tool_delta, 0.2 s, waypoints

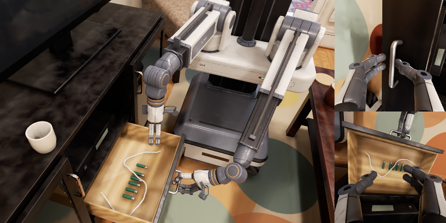R 0 734 605, 1 99 -16, -1 -16 -99, 57, tips 0 -38 146, 12 36 147, -12 36 147. L 100 922 512, -80 59 11, -57 -80 17, 17, tips 0 16 145, 12 -17 147, -12 -17 147. Camera 960, 4 71 71, 100 -6 0

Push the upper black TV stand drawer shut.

R484506447498502499513t500494500i500507500m500507500 L495528539500500500504t500504501
